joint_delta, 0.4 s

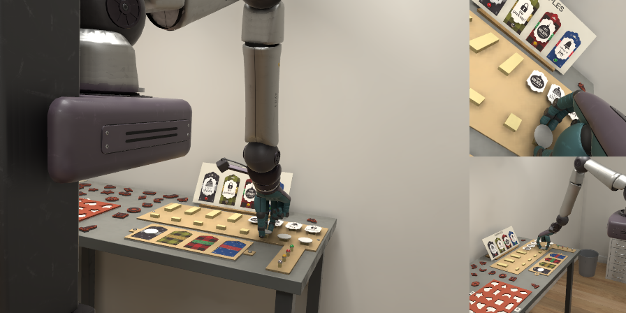R joints 19 71 7 93 -14 -22 -5, 597 -79 18, 3 0 -100, 100 1 3, 30, tips 15 25 124, 24 70 125, 7 70 126, -10 40 66, -21 39 59. Torso joints 832. Base. Camera -393 -373 348, 92 36 -15, 37 -93 6

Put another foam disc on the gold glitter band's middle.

R500494501503500503501485t500503499i500499500m500499500r500500500l500500500 B500500500
